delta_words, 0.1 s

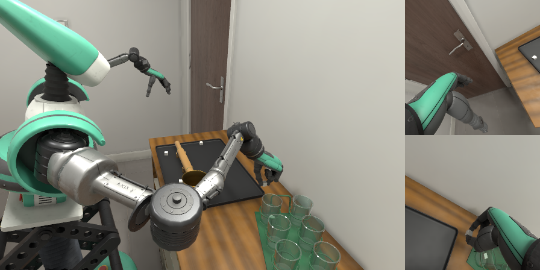R 218 490 660, 0 100 0, 99 0 16, 2, tips 15 34 124, 16 58 125, 7 44 67, -9 40 60, -21 39 54. L -220 364 1233, 0 100 0, -85 0 -53, 96, tips 15 12 123, 21 -104 125, 4 -107 126, -13 -107 122, -28 -103 103. Base. Camera 1387, 1 44 90, 100 -2 0

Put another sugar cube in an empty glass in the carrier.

R right 29 up 20 near 35 cw 1 close 1t502512496i502489496m500500497r500501497l500501498 L right 0t500499500i500498500m500500500r500501500l500498499 B500500500
